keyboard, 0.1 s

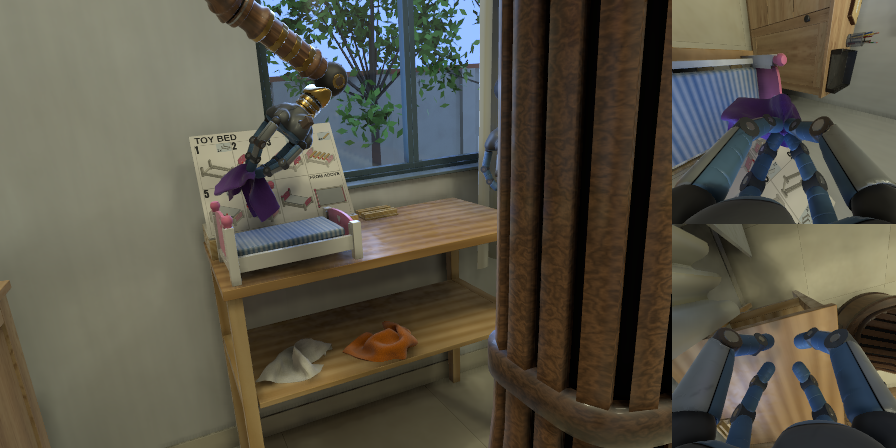R 495 289 1352, 0 100 0, -63 0 -78, 46, tips 0 -33 179, 33 0 179, 0 33 179, -33 0 179. L -204 139 1086, -69 67 -26, -20 -53 -83, 7, tips 0 14 180, 14 0 180, 1 -13 180, -13 0 180. Base. Camera 1144, -2 26 97, 100 8 0

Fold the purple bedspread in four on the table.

L> f4 s1 x7
